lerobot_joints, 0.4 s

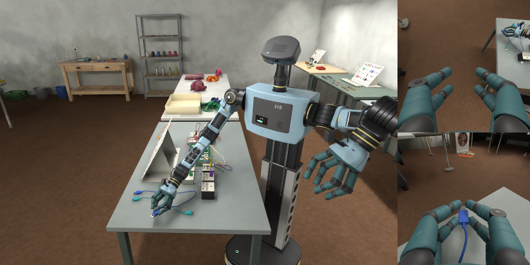R joints 12 28 -23 75 9 -16 114, 630 -280 72, 88 10 -46, 11 -99 0, 5, tips 19 -11 131, 19 10 131, -19 15 133, -19 -16 133. L joints 123 63 -103 72 -61 82 -124, 572 363 503, 39 -40 -83, -71 -71 0, 40, tips 19 28 131, 19 -28 131, -19 -28 131, -19 28 131. Torso joints 811. Base. Camera 1136 480 888, -66 -62 -43, -67 74 -2
{"right_j1.pos": 11.7, "right_j2.pos": 27.5, "right_j3.pos": -23.1, "right_j4.pos": 75.2, "right_j5.pos": 8.8, "right_j6.pos": -16.1, "right_j7.pos": 113.9, "right_grip.pos": 4, "right_thumb_x.pos": 18.6, "right_thumb_y.pos": -10.8, "right_thumb_z.pos": 131.1, "right_index_x.pos": 18.6, "right_index_y.pos": 10.2, "right_index_z.pos": 131.0, "right_middle_x.pos": -18.6, "right_middle_y.pos": 15.0, "right_middle_z.pos": 132.6, "right_ring_x.pos": -18.6, "right_ring_y.pos": -15.9, "right_ring_z.pos": 132.6, "left_j1.pos": 123.2, "left_j2.pos": 62.9, "left_j3.pos": -102.8, "left_j4.pos": 72.1, "left_j5.pos": -61.4, "left_j6.pos": 82.4, "left_j7.pos": -123.7, "left_grip.pos": 35, "left_thumb_x.pos": 18.6, "left_thumb_y.pos": 27.8, "left_thumb_z.pos": 131.1, "left_index_x.pos": 18.6, "left_index_y.pos": -28.0, "left_index_z.pos": 131.1, "left_middle_x.pos": -18.6, "left_middle_y.pos": -27.9, "left_middle_z.pos": 130.9, "left_ring_x.pos": -18.6, "left_ring_y.pos": 28.2, "left_ring_z.pos": 130.8, "t1.pos": 811.2, "forward.pos": 0.0, "left.pos": 0.0, "turn_left.pos": 0.0}

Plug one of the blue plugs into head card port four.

{"right_j1.pos": 12.5, "right_j2.pos": 36.2, "right_j3.pos": -21.7, "right_j4.pos": 91.6, "right_j5.pos": 16.1, "right_j6.pos": -33.6, "right_j7.pos": 115.7, "right_grip.pos": 4, "right_thumb_x.pos": 18.6, "right_thumb_y.pos": -10.1, "right_thumb_z.pos": 131.1, "right_index_x.pos": 18.6, "right_index_y.pos": 10.3, "right_index_z.pos": 131.0, "right_middle_x.pos": -18.6, "right_middle_y.pos": -4.6, "right_middle_z.pos": 124.0, "right_ring_x.pos": -18.6, "right_ring_y.pos": 3.7, "right_ring_z.pos": 124.0, "left_j1.pos": 123.2, "left_j2.pos": 63.0, "left_j3.pos": -102.8, "left_j4.pos": 72.1, "left_j5.pos": -61.4, "left_j6.pos": 82.4, "left_j7.pos": -123.7, "left_grip.pos": 35, "left_thumb_x.pos": 18.6, "left_thumb_y.pos": 27.7, "left_thumb_z.pos": 131.0, "left_index_x.pos": 18.6, "left_index_y.pos": -28.0, "left_index_z.pos": 131.1, "left_middle_x.pos": -18.6, "left_middle_y.pos": -27.5, "left_middle_z.pos": 130.7, "left_ring_x.pos": -18.6, "left_ring_y.pos": 27.9, "left_ring_z.pos": 130.8, "t1.pos": 811.2, "forward.pos": 0.0, "left.pos": 0.0, "turn_left.pos": 0.0}
